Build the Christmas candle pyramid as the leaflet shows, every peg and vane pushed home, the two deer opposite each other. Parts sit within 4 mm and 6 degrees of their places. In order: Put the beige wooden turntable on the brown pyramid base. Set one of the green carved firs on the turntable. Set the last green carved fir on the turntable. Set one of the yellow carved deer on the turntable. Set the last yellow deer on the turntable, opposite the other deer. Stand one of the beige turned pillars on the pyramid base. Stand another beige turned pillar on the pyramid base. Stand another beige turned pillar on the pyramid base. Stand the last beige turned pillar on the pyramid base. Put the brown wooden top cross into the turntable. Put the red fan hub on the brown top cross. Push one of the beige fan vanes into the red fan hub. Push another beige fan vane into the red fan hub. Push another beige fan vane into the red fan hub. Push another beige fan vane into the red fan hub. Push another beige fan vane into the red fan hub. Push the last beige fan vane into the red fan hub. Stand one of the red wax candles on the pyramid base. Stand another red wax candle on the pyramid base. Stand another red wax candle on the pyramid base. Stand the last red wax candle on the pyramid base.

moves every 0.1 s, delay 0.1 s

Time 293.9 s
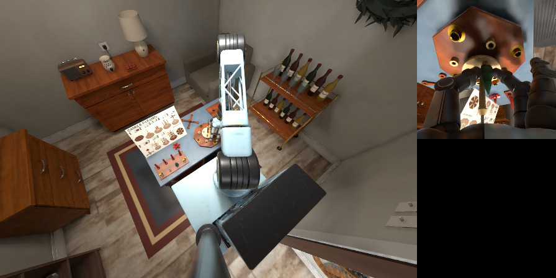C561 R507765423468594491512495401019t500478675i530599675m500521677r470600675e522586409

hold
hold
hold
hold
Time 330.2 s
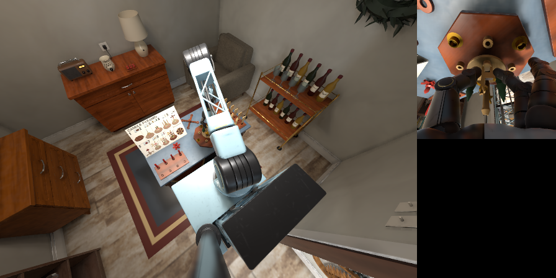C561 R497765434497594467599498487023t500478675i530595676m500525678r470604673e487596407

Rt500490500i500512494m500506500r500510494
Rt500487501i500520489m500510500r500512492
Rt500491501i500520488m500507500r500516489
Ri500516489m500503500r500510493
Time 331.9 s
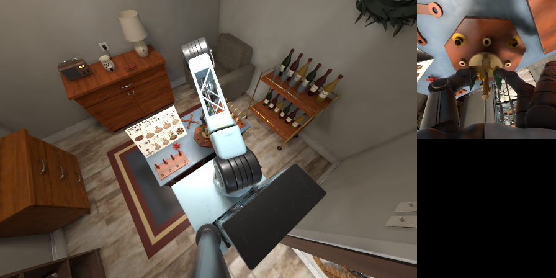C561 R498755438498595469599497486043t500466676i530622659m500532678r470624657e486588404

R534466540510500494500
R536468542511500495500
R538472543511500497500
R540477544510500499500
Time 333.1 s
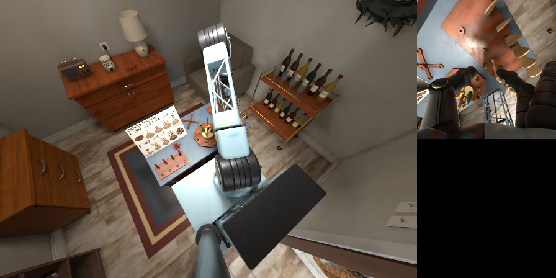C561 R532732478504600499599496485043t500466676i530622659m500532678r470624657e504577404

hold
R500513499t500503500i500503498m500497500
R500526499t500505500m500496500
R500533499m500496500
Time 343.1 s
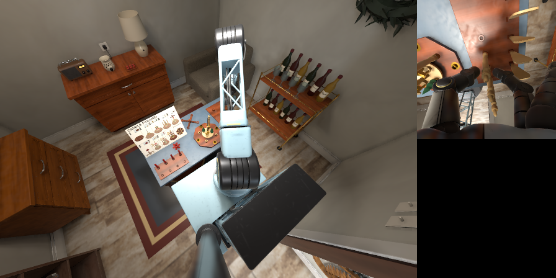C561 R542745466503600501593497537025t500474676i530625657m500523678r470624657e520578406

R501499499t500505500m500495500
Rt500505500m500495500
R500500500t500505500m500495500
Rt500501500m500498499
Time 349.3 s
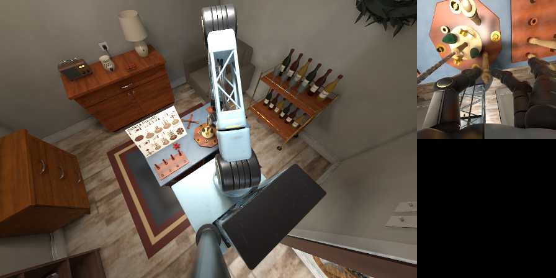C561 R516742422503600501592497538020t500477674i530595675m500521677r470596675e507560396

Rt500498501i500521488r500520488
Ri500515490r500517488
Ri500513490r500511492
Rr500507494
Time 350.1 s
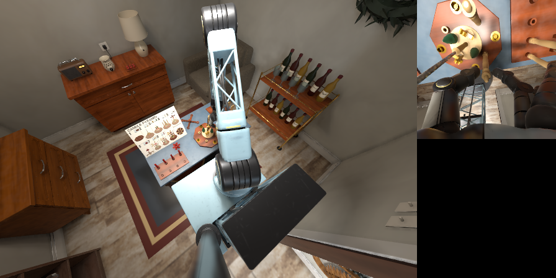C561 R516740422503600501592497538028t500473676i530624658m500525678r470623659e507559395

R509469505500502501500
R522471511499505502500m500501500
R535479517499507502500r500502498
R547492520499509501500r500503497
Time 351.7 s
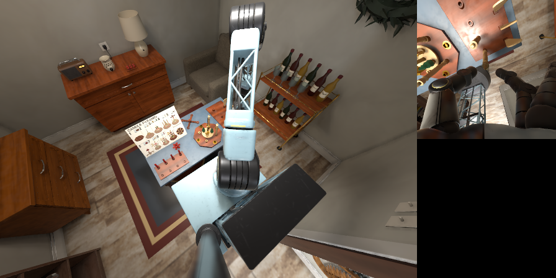C561 R561732441503600500599497511040t500467676i530624657m500531678r470622659e531559397

hold
R500513499r500502498
R501526498t500503500m500496500
R501533498t500504500m500495500
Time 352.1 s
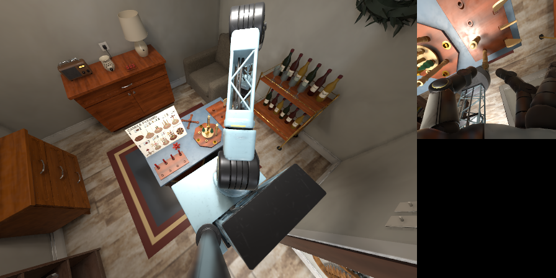C561 R561733441503600501599497511040t500467676i530624657m500531678r470622659e531560398

R500528500t500504500r500503497
R499516500t500504500m500495500
Rt500504500m500495500
R500500499t500504500
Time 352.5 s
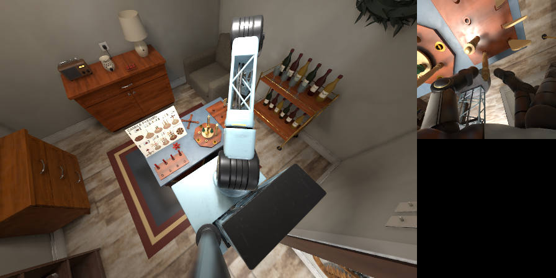C561 R561745440503600500599497511031t500471675i530624657m500526678r470621660e534569402

R500500499t500504500m500495500
Rt500504500m500495500
Rt500504500
Rt500504500m500495500
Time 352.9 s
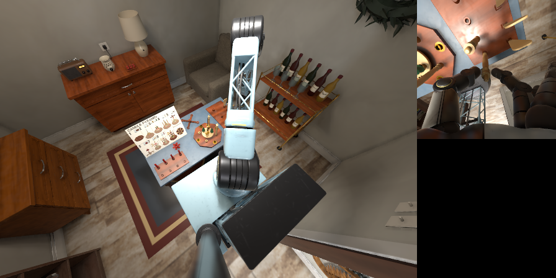C561 R561745440503600500599497511021t500475675i530624657m500520678r470621661e534569402

Rt500504500m500495500
Rt500501500m500499500
Rt500508497i500497502m500486494r500502498
Rt500518492i500493506m500472485r500499501
Rt500526488i500493506m500462478r500495504
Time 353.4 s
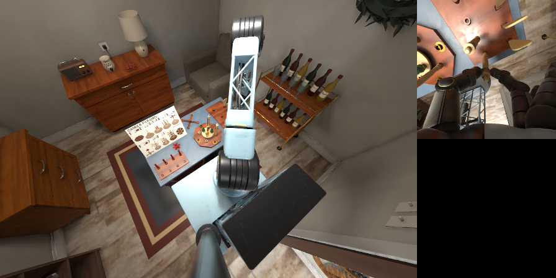C561 R561745440503600500599497511015t500478676i530624658m500516678r470620661e534569402

Ri500492506r500493505
Ri500492506r500492506
R500498500i500492506m500463479r500492506
R500491500i500492505r500492505
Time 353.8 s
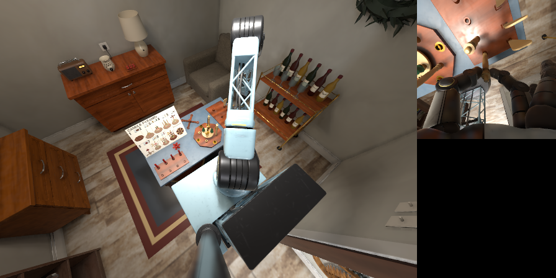C561 R561745440503600500599497511011t500480675i530614665m500515677r470613666e534569402

R499482499i500492505r500495503
R491479493500501500500i500492505r500498501
R480482485499502500500i500492505r500496502
R467488475498503499500
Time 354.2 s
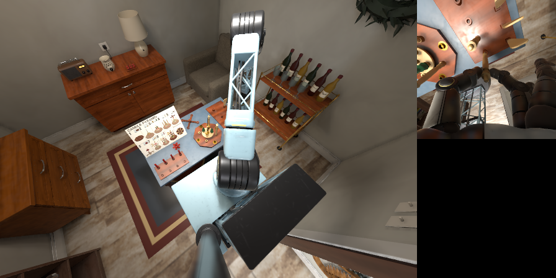C561 R560739439503600501599497511011t500480675i530605671m500515677r470606671e532564399

R458492469498504499500
R453492464499504499500r500496502
R453490463499504499500r500496502
R452491465499505499500
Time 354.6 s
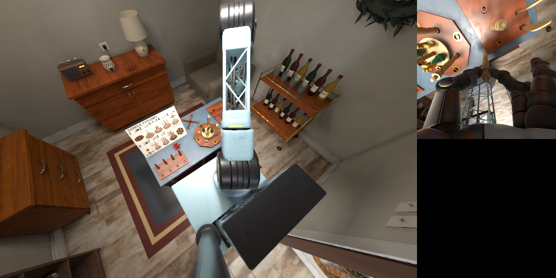C561 R544735427504600499600496505011t500480675i530599675m500515677r470602673e521557395

R450493467498505500500r500496502
R448496471499505500500
R447499474499505500500
R445501478500506500500
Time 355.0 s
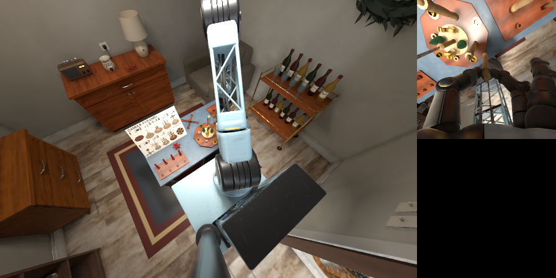C561 R524732413505600498600495498011t500480675i530599675m500515677r470598675e505551390

R444501483501506501500
R451503488501506501500
R461505492501505501500
R474508496501503501500
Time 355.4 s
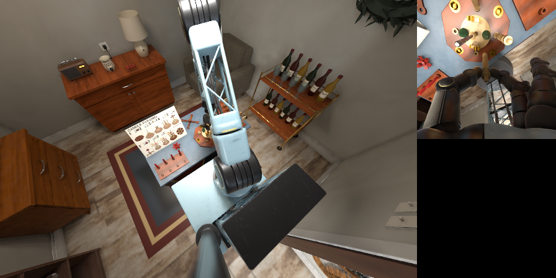C561 R501732406504600498599496490011t500480675i530599675m500515677r470597676e490550385

R485509498
R495506499
hold
hold
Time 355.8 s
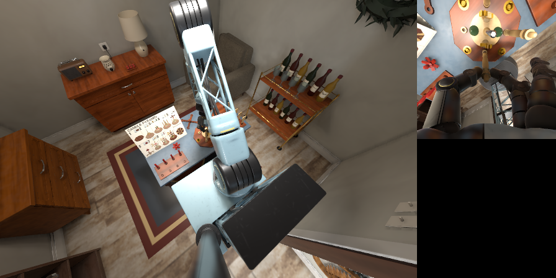C561 R494736404504600499599496487011t500480675i530599675m500515677r470597676e485553385

hold
hold
R500501500
R500503500
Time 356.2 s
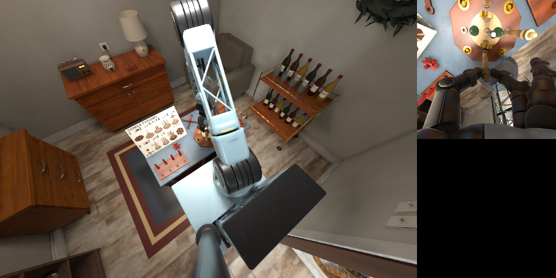C561 R494736404503600499599497487011t500480675i530599675m500515677r470597676e486553385

R500505501501501500500
R500506501
R500505500500500500500
R500505500
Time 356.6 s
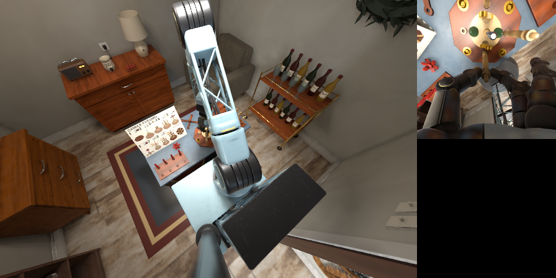C561 R494737405503600500599497486011t500480675i530599675m500515677r470597676e487554387

R500505500
R500505500
R500505500
R500505500
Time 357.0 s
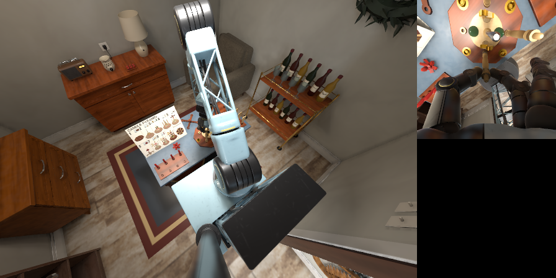C561 R494740405503600500599497486011t500480675i530599675m500515677r470597676e487556388

R500505500
R500504500
R500504500
R500505500
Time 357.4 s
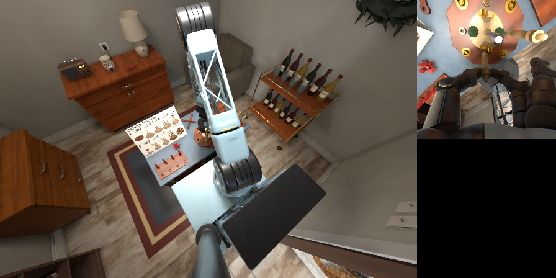C561 R494742405503600500599496486011t500480675i530599675m500515677r470597676e488558390

R500500500
hold
hold
hold
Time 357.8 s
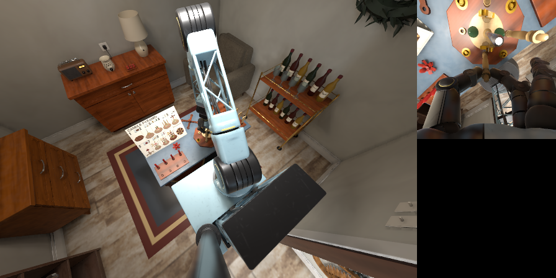C561 R494742405503600500599497486011t500481674i530599675m500515677r470597676e488558390

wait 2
Rt500523489m500465481r500499500
Rt500511496m500482493
Rt500499500m500499500r500501500
Rm500501500r500501500
hold
Rt500500499
Rt500499500m500500499
Rt500497500m500501500
Rm500502500
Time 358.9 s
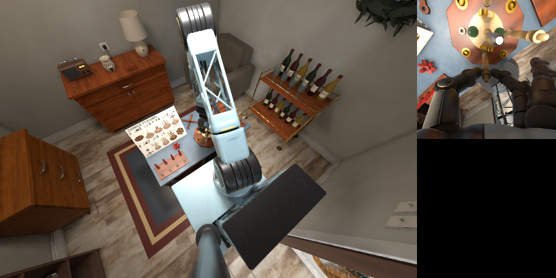C561 R494742405503600500599497486018t500477675i530599675m500518677r470597676e488558390

hold
Ri500507496m500503500r500508496
Ri500514491m500503500r500515491
Rt500500501i500519487m500503501r500516490
Rt500499501i500517487r500514491
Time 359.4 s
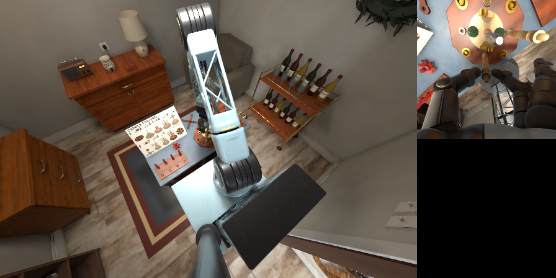C561 R494742405503600500599497486022t500476675i530608670m500521677r470607671e488558390

Ri500512490r500514490
Ri500507494m500501500r500511491
R500493499t500496500i500504497m500504500
R500484500t500492500m500508500r500504496
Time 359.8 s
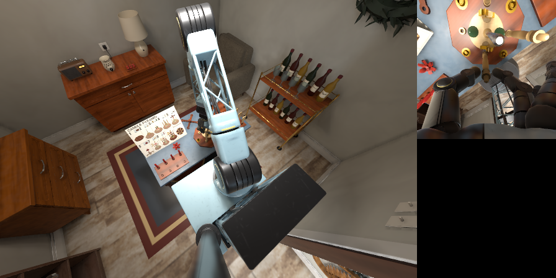C561 R494742405503600500599497486024t500475676i530622658m500523678r470621660e488558390

R504474504500498501500i500501499r500505496
R510469511500493501500
R524471520500486502500
R539479529500479501500r500501499
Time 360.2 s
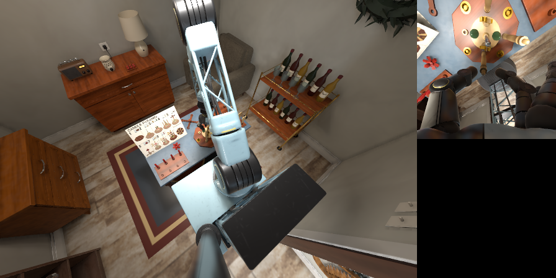C561 R496731408502600500600498493039t500468676i530624657m500530678r470624657e488550384

R551488534500475501500i500501500
R555494535499475500500
R555499535499475499500
R552503538500476499500
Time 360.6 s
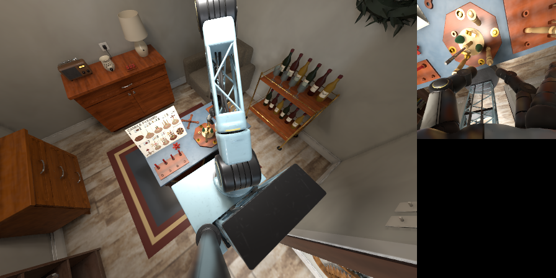C561 R517726421501600500596499528040t500467676i530625656m500530678r470625657e503547386

R549505542501476499500
R547506545501476500500
R545505545501477500500
R544504544501477500500
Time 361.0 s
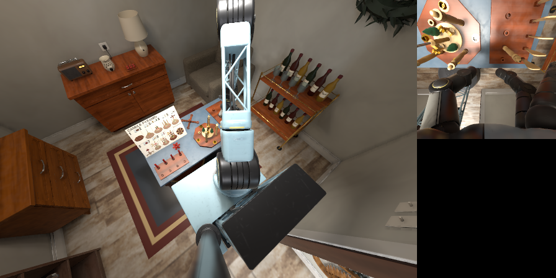C561 R537728439502600501580498560040t500467676i530625657m500530678r470625657e519553392

R537506536501481499500
R528510524501486499500
R514509513502492500500
R505504505
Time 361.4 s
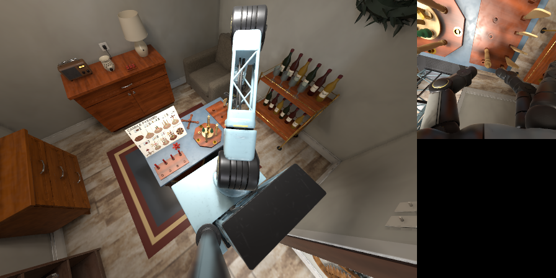C561 R551732452502600502563497578040t500467676i530625657m500530678r470625657e532560397

R501500500501500500500
hold
R499500500
hold
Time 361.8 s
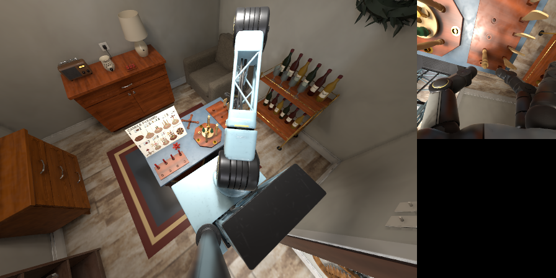C561 R552732453502600503562497578040t500467676i530625657m500530678r470625657e535561398

hold
R499502499m500499500
R499513499t500503500m500496500
R499525499t500505500m500495500
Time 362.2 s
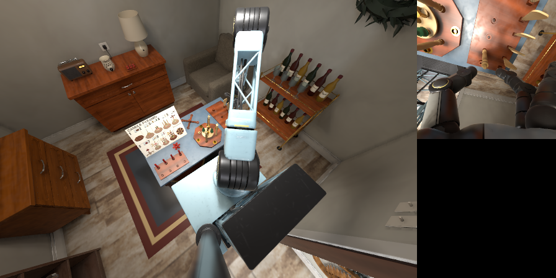C561 R551733453502600503562496578040t500467676i530625657m500530678r470625657e534562398

R500531500m500495500
R500527501t500504500m500495500
R500516499t500504500m500495500
Rt500504500m500495500
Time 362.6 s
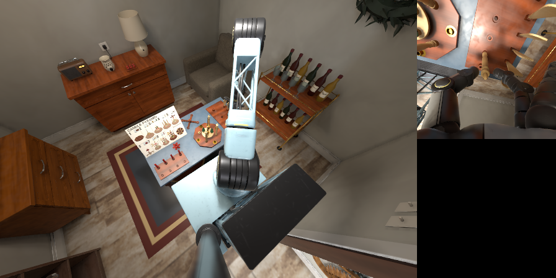C561 R551744453502600502562497578029t500472676i530625657m500524678r470625657e535570402

R500500500t500504500m500495500
Rt500504500m500495500
Rt500504500m500495500
Rt500504500m500495500
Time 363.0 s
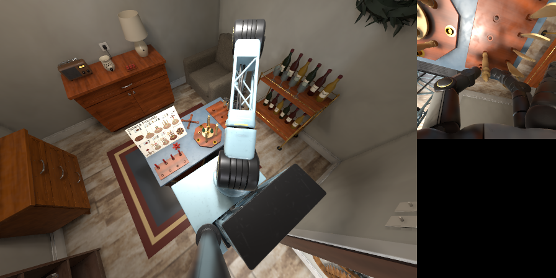C561 R551745453502600503562497578019t500476676i530625657m500518678r470625657e536571403

Rt500504500m500495500
Rt500504499m500493497r500499501
Rt500513494i500496503m500478489r500495504
Rt500523490i500493506m500465480r500493506
Rt500526488i500493506m500462478r500493506
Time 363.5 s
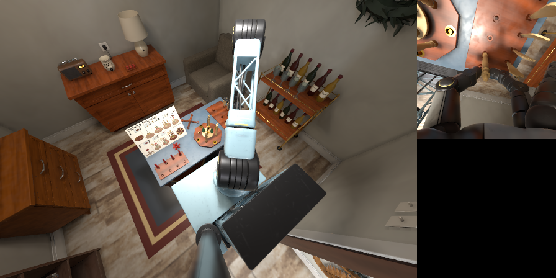C561 R551745453502600503562496578013t500479676i530624658m500515678r470624658e536571403

Ri500492506m500462478r500492506
R500498500i500492506r500492506
R500489500i500492506r500492506
R497480500i500492505r500492505
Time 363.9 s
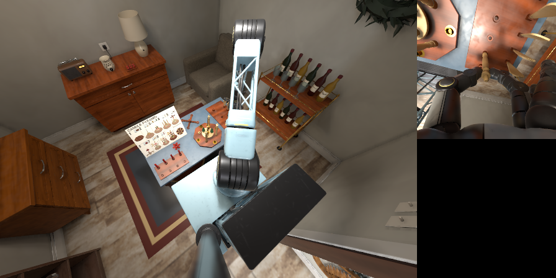C561 R551745453502600503562497578011t500480675i530614665m500514677r470614666e536571403

R483477500501498500500i500492505r500492505
R467481501501496501500i500493504r500493504
R450485504502493502500i500492504r500493504
R440487504503491502500
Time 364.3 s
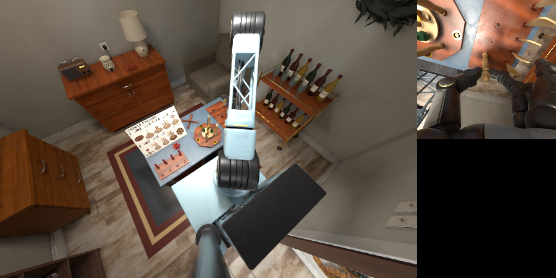C561 R545737453501600504560496580011t500480675i530605671m500514677r470605671e531564400

R436487505504490503500i500494503r500495502
R435486504504490503500i500494503r500496502
R436486503505489503500
R435488498504488502500r500496502
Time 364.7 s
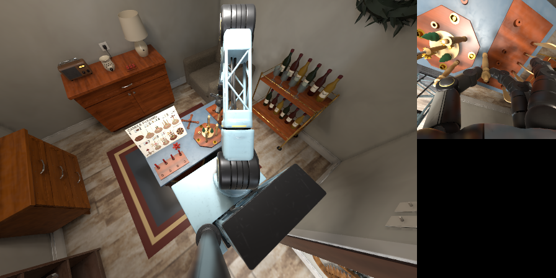C561 R519731455497600509549493587011t500480675i530598675m500514677r470598675e521559397

R437495486502488502500
R440501476500488501500
R448507463498487499500
R455510455497487497500
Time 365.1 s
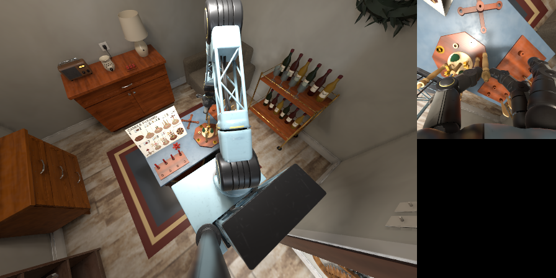C561 R493728450493599512534491594011t500480675i530595676m500514677r470595676e508555393

R465511453495488495500
R475511458495490494500
R486512471496494495500
R493512483498497497500
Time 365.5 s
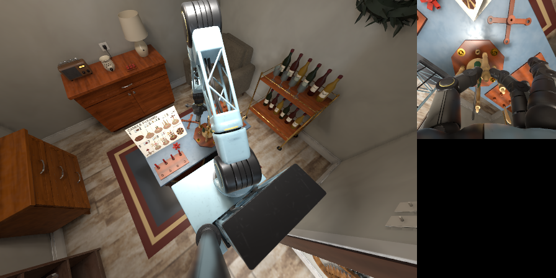C561 R478733432498600506517495598011t500480675i530595676m500514677r470595677e490555389

R498507494
hold
hold
R499500500
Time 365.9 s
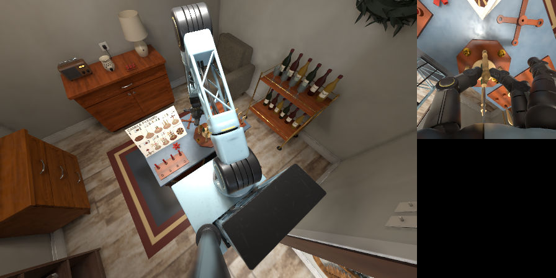C561 R476736427500600504514496599011t500480675i530595676m500514677r470595677e485557388

hold
R500500500
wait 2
R500501500
R501502500
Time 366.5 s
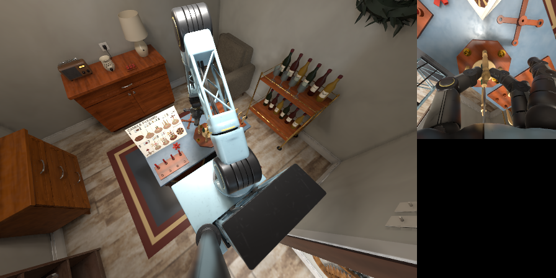C561 R476736427500600504514496599011t500480675i530595676m500514677r470595677e485558389

R501504500
R501505500
R501505500
R500505499
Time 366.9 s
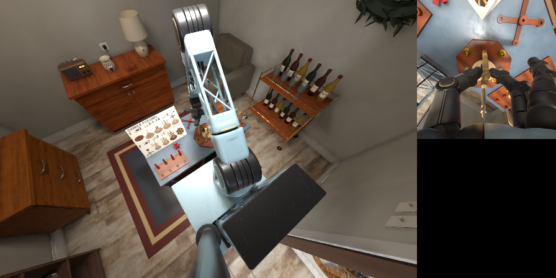C561 R476738427500600504514496599011t500480675i530595676m500514677r470595677e485559389

R500505499
R500505500
R500504500
R500504500
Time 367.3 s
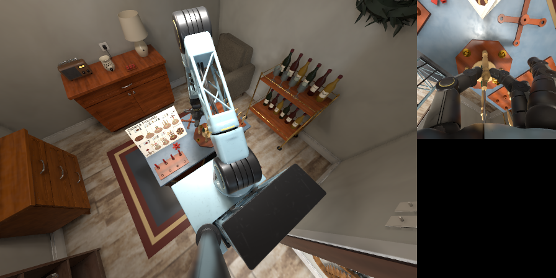C561 R477740427500600504514496599011t500480675i530595676m500514677r470595677e485560390

R499505500
R500505500
R500505500
R500505500
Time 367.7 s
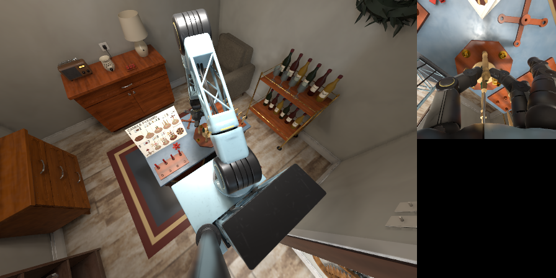C561 R476742427500600504514496599011t500480675i530595676m500514677r470595677e484562391

R500500500
hold
hold
hold
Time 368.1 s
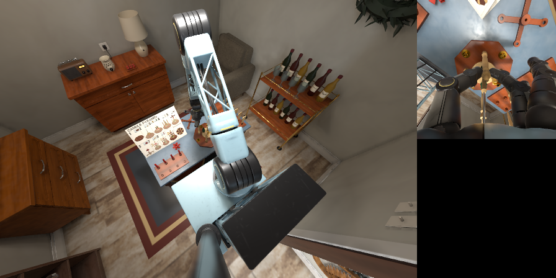C561 R476742427500600504514496599011t500481675i530595676m500515677r470595677e484562391

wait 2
Rt500518492m500472486
Rt500505498m500491497
Rt500499500m500500501
Rm500501500
hold
Rt500499500m500500499
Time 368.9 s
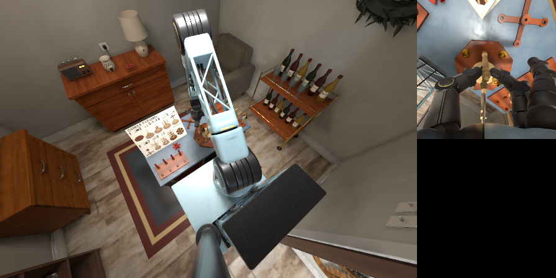C561 R476742427500600504514496599015t500479675i530595676m500517678r470595677e484562391

Rt500497500m500502499
Rt500496500m500503499
Rt500496500
Rt500498500i500510495m500504500r500510495
Ri500517491m500503501r500517491
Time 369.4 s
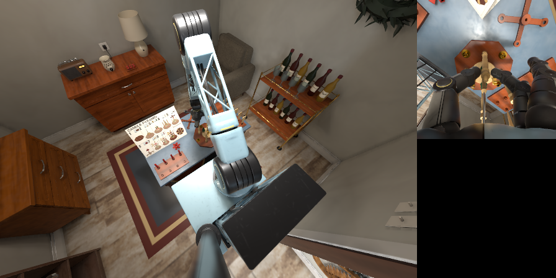C561 R476742427500600504514496599021t500475675i530595676m500520677r470595677e484562391

Ri500519489r500517490
Rt500500501i500516489r500515490
Ri500512491m500501500r500511491
Ri500510492r500511491
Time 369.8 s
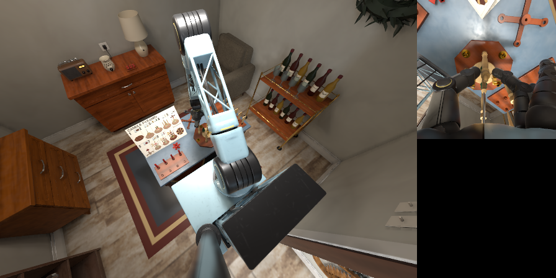C561 R476742427500600504514496599024t500475675i530616664m500522678r470614665e484562391

R500497499t500498500i500507494m500503500r500508493
R500488499t500494500m500506500
R498481500t500491500m500509500
R492483502499503500500t500489500i500503497m500511500
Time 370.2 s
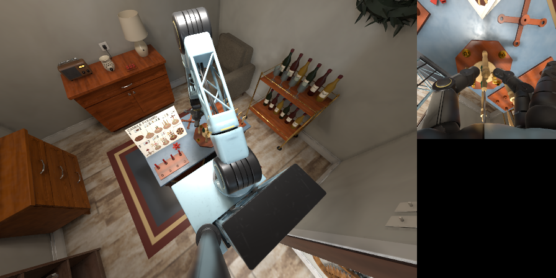C561 R476739427500600504514496599031t500472676i530622659m500526678r470623658e485561390

R484494507498508500500t500491500m500509500r500501499
R475514518497515499500
R472531529497520499500
R474540540498523500500
